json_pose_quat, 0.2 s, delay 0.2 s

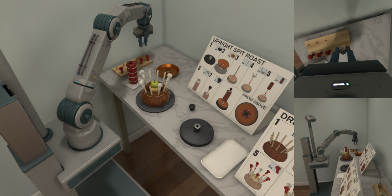R 675 249 130, 2 17 -99, 96 -28 -2, 24. Base. Camera -141 -687 786, 49 56 -67, 71 -70 -7
{"arm": {"position": [0.675, 0.249, 0.130], "rotation": [0.059, -0.799, -0.596, -0.060], "gripper": 0.024}, "base": [0.000, 0.000, 0.000]}

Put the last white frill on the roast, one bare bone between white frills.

{"arm": {"position": [0.634, 0.167, 0.173], "rotation": [0.054, -0.827, -0.559, -0.018], "gripper": 0.020}}
